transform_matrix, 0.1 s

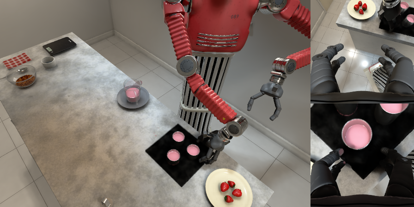R 551 -63 23, 1 -44 -90, -100 -2 0, 90, tips 18 -53 147, 18 53 147, -18 55 146, -18 -55 146. L 419 201 173, 58 -33 -75, -50 -87 0, 90, tips 19 53 147, 18 -53 147, -18 -53 146, -18 53 147. Camera 1075 -281 936, -67 -2 -74, -4 100 1
right matrix: 0.014 -1.000 0.007 0.551 -0.896 -0.016 -0.444 -0.063 0.444 0.000 -0.896 0.023; gripper: 0.090; thumb: 0.018 -0.053 0.147; index: 0.018 0.053 0.147; middle: -0.018 0.055 0.146; ring: -0.018 -0.055 0.146
left matrix: 0.646 -0.500 0.577 0.419 -0.373 -0.866 -0.333 0.201 0.667 0.000 -0.745 0.173; gripper: 0.090; thumb: 0.019 0.053 0.147; index: 0.018 -0.053 0.147; middle: -0.018 -0.053 0.146; ring: -0.018 0.053 0.147

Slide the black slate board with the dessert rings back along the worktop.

right matrix: 0.013 -1.000 0.006 0.545 -0.890 -0.014 -0.455 -0.087 0.455 0.001 -0.890 0.017; thumb: 0.018 -0.052 0.147; middle: -0.018 0.051 0.147; ring: -0.018 -0.052 0.147
left matrix: 0.646 -0.500 0.577 0.420 -0.373 -0.866 -0.333 0.200 0.666 -0.001 -0.746 0.173; gripper: 0.091; ring: -0.018 0.053 0.146
